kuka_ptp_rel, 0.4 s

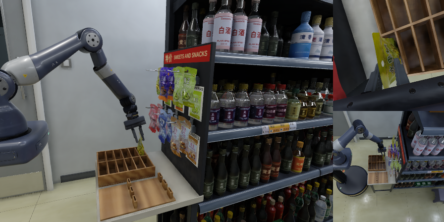R joints -23 65 75 -34 39 -39, 584 137 831, 23 -28 -93, -97 -1 -24, 24. Torso joints 583. Camera 370 -758 1203, 37 90 -22, 93 -37 3

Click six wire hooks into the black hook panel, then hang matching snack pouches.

PTP_REL {A1 0.06, A2 0.08, A3 -0.16, A4 0.09, A5 0.16, A6 -0.18}
GRIP(0.0)
